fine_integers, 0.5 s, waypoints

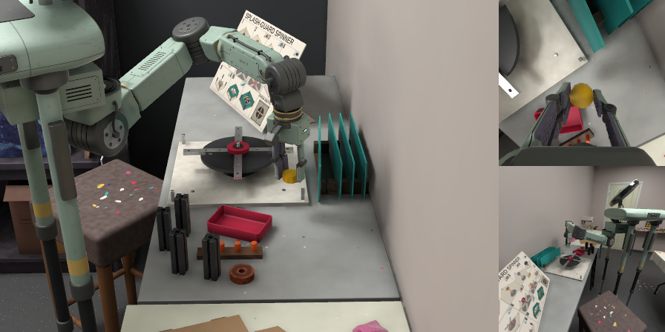R 609 -227 108, 9 3 -100, 43 -90 1, 38. Base. Camera -196 -1456 908, 43 77 -47, 87 -50 -2
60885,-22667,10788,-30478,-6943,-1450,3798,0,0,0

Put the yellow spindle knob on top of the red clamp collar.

60652,-2659,14373,-26842,-15350,-1147,0,3,0,1
